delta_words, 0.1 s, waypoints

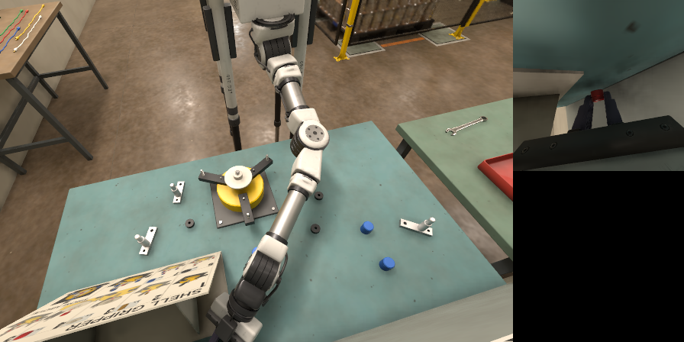R -126 650 -30, -50 55 -68, 80 -1 -60, 21. Base. Camera 679, -4 81 59, 100 5 0

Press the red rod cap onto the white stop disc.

R right 46 up 7 away 31 tipaway 0 close 21 B500500500
